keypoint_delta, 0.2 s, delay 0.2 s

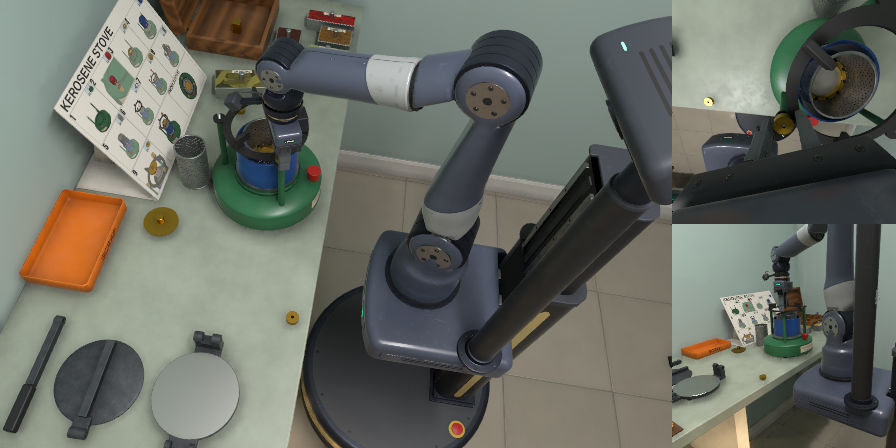R -32 803 667, -1 100 0, -27 -1 96, 34. Base. Camera 1035, 8 84 54, 100 -9 0

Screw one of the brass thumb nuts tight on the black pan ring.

R501500500505500517494500483 B500500500
